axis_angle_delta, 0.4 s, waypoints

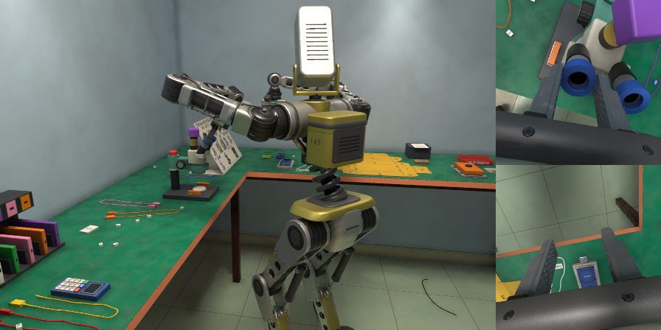R 458 -135 273, 1 0 -100, 69 73 1, 48. L 418 224 254, 39 37 -84, 80 -59 11, 34. Base. Camera -917 867 540, 82 -51 -26, -53 -85 -1

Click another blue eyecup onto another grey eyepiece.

right position: 0.3 0.2 -0.1; rotation: -0.51 0.86 -0.02 0.2
left position: -0.2 -0.2 0.1; rotation: -0.27 0.96 0.11 1.3; gripper: 0.0
base: 0.0 0.0 0.0
